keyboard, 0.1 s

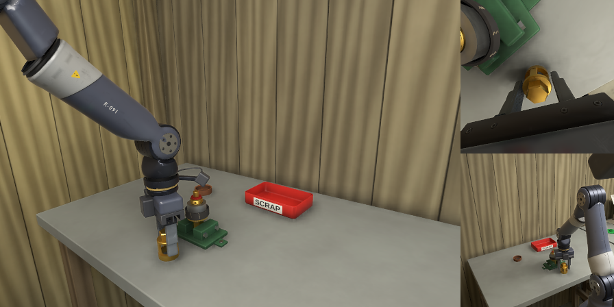R -145 343 541, 0 100 -1, 51 -1 -86, 49. Base. Camera 374, -1 27 96, 100 3 0

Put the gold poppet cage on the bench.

> z6
